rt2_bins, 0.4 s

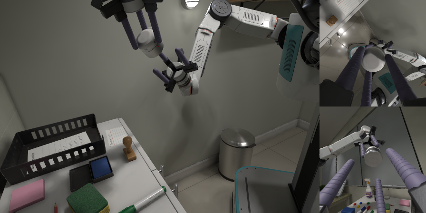R 557 299 307, 21 74 64, 67 -58 46, 90. L 578 371 370, 1 -55 -84, 35 -78 52, 60. Camera 368 868 407, 32 -85 -42, -95 -32 -7

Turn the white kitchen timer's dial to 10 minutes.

0 129 132 132 128 128 128 57 128 128 128 128 128 128 145
